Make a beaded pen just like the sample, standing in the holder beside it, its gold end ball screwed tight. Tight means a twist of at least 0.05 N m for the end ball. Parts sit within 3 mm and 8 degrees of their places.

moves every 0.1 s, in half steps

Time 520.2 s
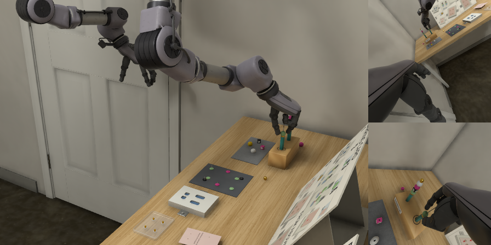C526 R578650548502600500600498503010t515528625i522563626m505544566r488541558l473539553e487576505 L457645640500600500406500534096t515512623i526395624m505394625r484394622l460398603e388569593

Ri500504499m500500506r500498506l500498505
Rt500500499m500500506r500499506l500499504
R500498500m500500504l500499503
R500478500m500500503l500500502
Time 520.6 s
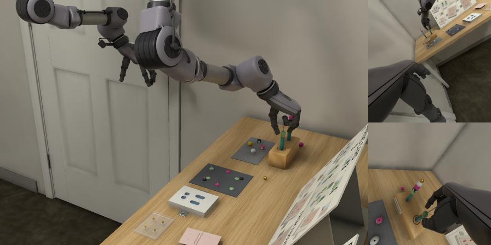C526 R578650548502600500600498503012t515528624i522566625m505544573r489540565l473537558e487576505 L457645640500600500406500534096t515512623i526395624m505394625r484394622l460398603e388569593

R500450500t500501500m500500502r500500501
R497426510500504500500i500499500
R492416523501512502500t501506499i500495499m500500499r500500499l500500499
R480436554501522502500t500501500i500499500m500500501r500500501l500500501
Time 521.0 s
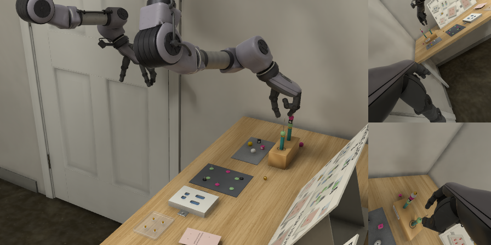C526 R577637550502600501600498500010t515529624i522564625m505544574r489540565l473538559e488574501 L457645640500600500406500534096t515512623i526395624m505394625r484394622l460398603e388569593

R470472584500530503500t500502500i500499500m500499500r500500501l500500501
R461506606500530503500t499497501i500502501m500500501r500500501l500500501
R461528606500526503500t500498500
R467558584498520501500
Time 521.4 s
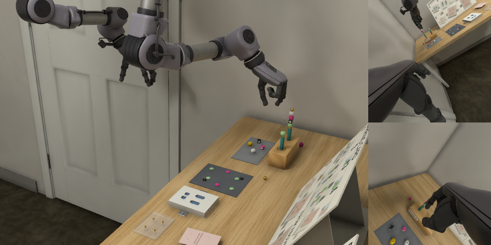C526 R570637571501600500598500478010t515529624i522565626m505544574r489540566l473538560e477584530 L457645640500600500406500534096t515512623i526395624m505394625r484394622l460398603e388569593

R478588561498516501500i500499500
R486606538500514500500i500499500
R489610528500514500500
R489594523501512502500
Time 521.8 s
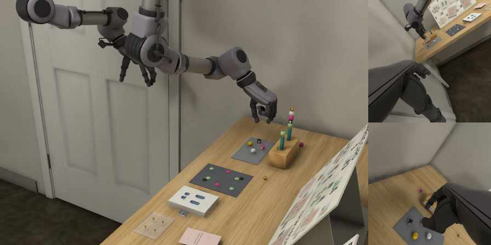C526 R567655578500600499595500469010t515529624i522564626m505544574r489540566l473538560e476586544 L457645640500600500406500534096t515512623i526395624m505394625r484394622l460398603e388569593

R493574520503508500500
R497542510502504499500
hold
R500502500
